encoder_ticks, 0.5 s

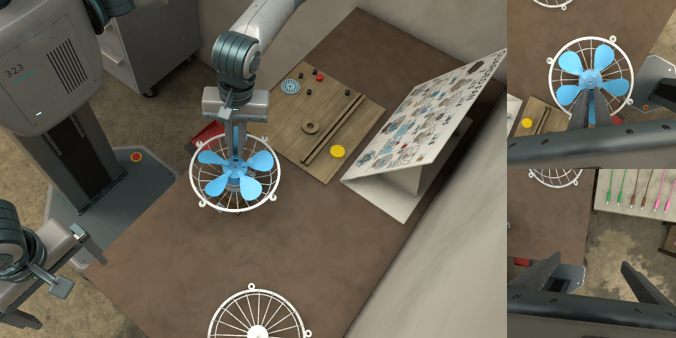R joints 105 52 -81 116 -72 104 -113, 508 -269 237, 0 0 -100, 0 -100 0, 128. L joints 104 44 -91 122 100 -85 -156, 518 159 168, 8 -11 -99, -81 -58 0, 11. Torso joints 632. Base. Camera 841 -210 952, -29 40 -87, 78 63 3
3242,2636,1124,3369,1225,3231,766,128,3229,2545,1015,3433,3183,1083,274,11,632,0,0,2048

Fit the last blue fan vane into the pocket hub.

3242,2636,1124,3370,1225,3231,766,128,3200,2548,1004,3444,3147,1101,281,9,632,0,0,2048
